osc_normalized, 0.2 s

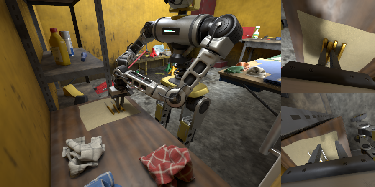R 294 -254 859, 20 0 -98, -97 15 -20, 45. L 357 -112 855, 6 -17 -98, 100 -3 7, 13. Base. Camera 590 516 1269, -46 -76 -46, -85 52 -2

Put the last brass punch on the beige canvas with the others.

[0.000, 0.000, 0.000, 0.000, 0.000, 0.000, 0.19, 0.002, -0.001, -0.009, 0.000, 0.000, 0.000, 0.88, 0.000, 0.000, 0.000]
